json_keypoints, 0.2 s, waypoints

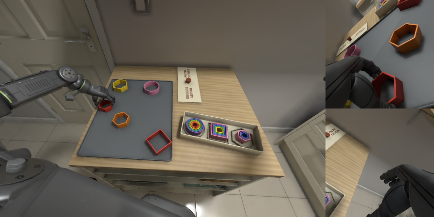R 466 -293 321, 0 0 -100, 100 0 0, 81, tips 13 -10 103, 18 89 104, 3 90 105, -11 90 102, -24 88 86. L 447 434 30, 0 0 -100, -51 86 0, 55, tips 13 -3 105, 20 -70 105, 5 -71 105, -8 -34 55, -18 -33 50. Base. Head 18 51. Camera 125 25 529, 60 20 -77, 32 -95 0
{"right": {"points": [466.6, -293.1, 441.0, 416.0, -293.1, 321.2, 516.6, -293.0, 320.9], "thumb": [12.5, -10.3, 103.3], "index": [17.8, 89.0, 104.3], "middle": [3.3, 89.6, 105.3], "ring": [-10.6, 89.9, 102.2], "little": [-23.7, 87.8, 85.8]}, "left": {"points": [446.6, 434.0, 150.4, 427.9, 466.3, 30.4, 465.8, 401.9, 30.5], "thumb": [12.6, -3.3, 104.5], "index": [19.6, -69.7, 105.3], "middle": [5.3, -71.4, 105.3], "ring": [-8.5, -33.6, 55.2], "little": [-18.0, -32.8, 49.7]}, "base": [0.0, 0.0, 0.000], "head": [0.321, 0.883]}

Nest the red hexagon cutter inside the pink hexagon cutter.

{"right": {"points": [466.5, -293.2, 441.0, 416.0, -293.2, 321.1, 516.6, -293.2, 320.9]}, "left": {"points": [446.6, 434.0, 150.4, 432.4, 458.7, 30.4, 461.4, 409.5, 30.4], "thumb": [13.6, -18.6, 104.0], "index": [19.6, -66.4, 105.3], "middle": [5.4, -65.2, 104.4], "ring": [-8.5, -33.6, 53.2], "little": [-17.4, -32.7, 47.7]}, "base": [-0.1, -0.1, 0.000]}
